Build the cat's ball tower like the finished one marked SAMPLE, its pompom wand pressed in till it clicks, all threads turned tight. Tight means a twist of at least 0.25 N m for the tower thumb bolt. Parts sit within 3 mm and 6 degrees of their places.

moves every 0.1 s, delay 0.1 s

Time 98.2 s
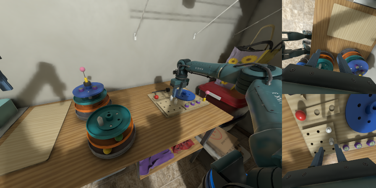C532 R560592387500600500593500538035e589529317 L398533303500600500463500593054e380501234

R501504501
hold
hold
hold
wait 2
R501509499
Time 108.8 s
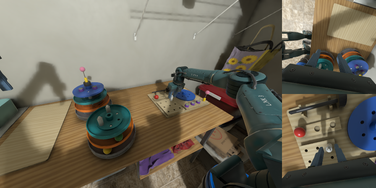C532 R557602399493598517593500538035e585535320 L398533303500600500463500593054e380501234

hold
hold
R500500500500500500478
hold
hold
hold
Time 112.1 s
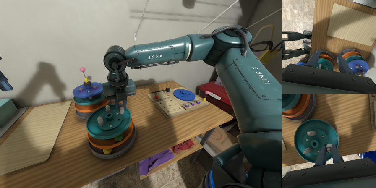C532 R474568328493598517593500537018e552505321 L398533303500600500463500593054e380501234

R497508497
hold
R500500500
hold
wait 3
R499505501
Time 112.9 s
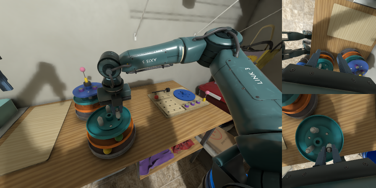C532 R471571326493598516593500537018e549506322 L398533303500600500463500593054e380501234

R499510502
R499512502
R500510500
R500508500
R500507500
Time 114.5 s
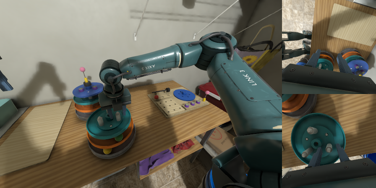C532 R471576326493598516593500538045e549509323 L398533303500600500463500593054e380501234

R508474512502500500500
R516477523503500501500
R524491535503500501500e527501498
R529507541502500501500e529509500
R531516544502500501500
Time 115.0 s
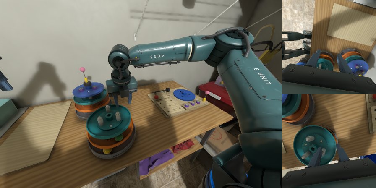C532 R478568337492598520593500538045e556506321 L398533303500600500463500593054e380501234

R532518545502500501500
R532518545503500501500
R531518544503500501500
R531517544503500501500
R531517544
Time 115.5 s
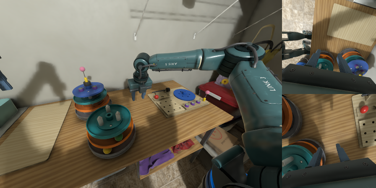C532 R495577360490597523593500538045e570515322 L398533303500600500463500593054e380501234

R531518545503501501500e512512500
R530518544
R531517544503500501500
R531517544503500501500
R531517545503500501500
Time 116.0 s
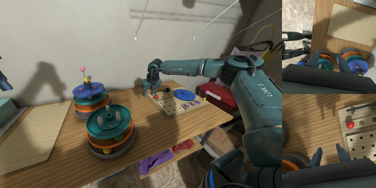C532 R509585381489596527593500537045e576523322 L398533303500600500463500593054e380501234

R530517544503500501500
R530518543503500501500
R528519540
R520518530502500501500
R513516519
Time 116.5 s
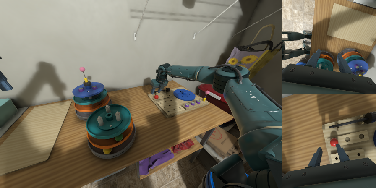C532 R526596405487594531593500538045e574532325 L398533303500600500463500593054e380501234

R505509509
R501503503
hold
hold
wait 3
R500507499
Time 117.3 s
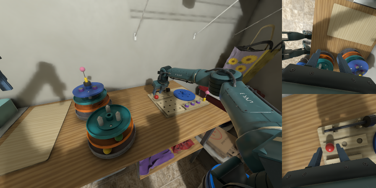C532 R529599408487594532593500538045e572535326 L398533303500600500463500593054e380501234

R500515499
R500519499
R500516500
R500514500
R500511500
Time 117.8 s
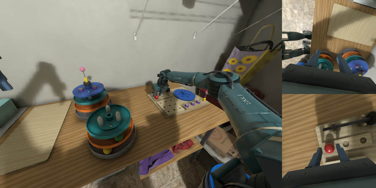C532 R529605408487594532593500538045e572538326 L398533303500600500463500593054e380501234

R500506500
R500502500
hold
hold
R500500500500500500485
hold
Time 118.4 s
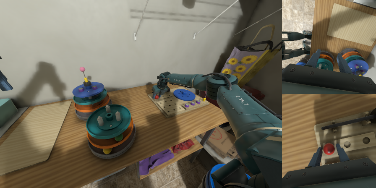C532 R529608408487594532593500538045e571539326 L398533303500600500463500593054e380501234

hold
hold
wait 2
R499495498
R498485494500501500500
R496478483e515480493
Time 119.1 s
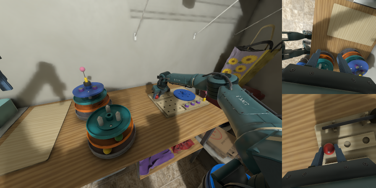C532 R529607407487594532593500538034e572539326 L398533303500600500463500593054e380501234

R492478467500502500500e524478489
R490482454500503500500e529481486
R488484449500503500500e526484486
R487485448499502500500
R487485448499502500500
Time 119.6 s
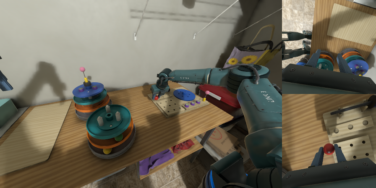C532 R524597388488593533594500534034e583529321 L398533303500600500463500593054e380501234

R487486449499503500500
R485485449499503499500
R482485450499503499500
R479485451500503500500e498487498
R477485453500503500500
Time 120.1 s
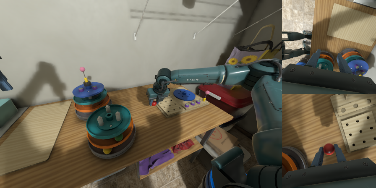C532 R516589361490594533596500529034e590525316 L398533303500600500463500593054e380501234

R474484455
R470485458499502500500
R467485459499503500500
R465485460499503500500e463478509
R463485463500502500500e458477507
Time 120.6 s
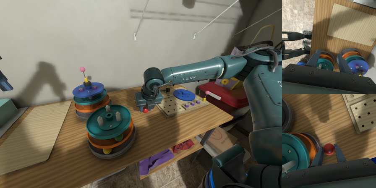C532 R501581339492594534597500524034e581517318 L398533303500600500463500593054e380501234

R460484465500502500500e454478506
R459485467499503500500e452481504
R458485467499503500500
R458485467500502500500
R460489468500502500500
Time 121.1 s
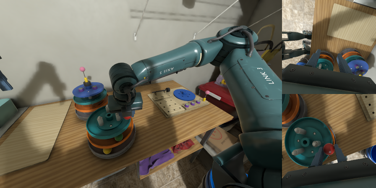C532 R480573321494594534598500519034e557506321 L398533303500600500463500593054e380501234

R462498470500503501500
R470508476
R483516486500502500500
R494516495
R498509500
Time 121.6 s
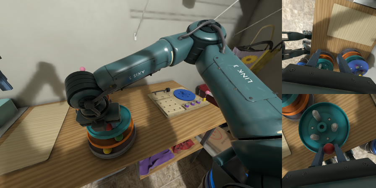C532 R465575309495594534599499515034e535503319 L398533303500600500463500593054e380501234

hold
R500500500
hold
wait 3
R500506500
R499511501
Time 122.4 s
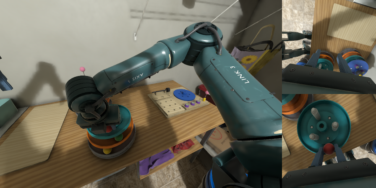C532 R465577309495594534599500515034e534504319 L398533303500600500463500593054e380501234

R499513501
R500511500e498502501
Re499500500
R500502500
hold
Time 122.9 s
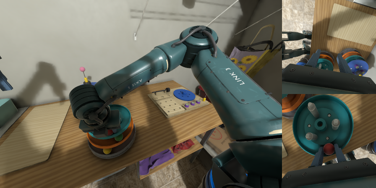C532 R465581309495594534599500515034e533506320 L398533303500600500463500593054e380501234

hold
R500500500500500500518
hold
hold
hold
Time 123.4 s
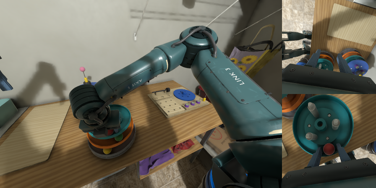C532 R465582309495594534599500515052e533506320 L398533303500600500463500593054e380501234

R500498500
R500490500
R501479501500501501500
R506468506502503501500
R514464513504506500500
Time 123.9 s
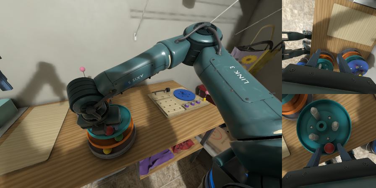C532 R465576310495594535599500514052e534504319 L398533303500600500463500593054e380501234

R526475524504507500500
R536492533504508500500e539497501
R541504538504507500500e543503503
R541508538504507500500e542508503
R541509538504507500500e542511502
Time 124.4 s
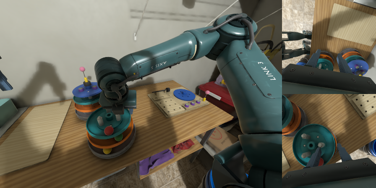C532 R481568324499591542600500502052e551500318 L398533303500600500463500593054e380501234

R542510539504507500500e541512500
R542509539504506500500
R541509538504506499500
R541509538504507499500
R541509538504507499500
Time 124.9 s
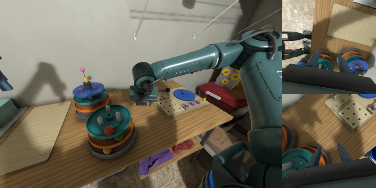C532 R503574344504588548600500491052e572508318 L398533303500600500463500593054e380501234

R542509538504507499500e531513491
R541509537504506499500e527513491
R541508538505506499500e525513491
R541509538504507499500e522514492
R542509538504507499500e521518493
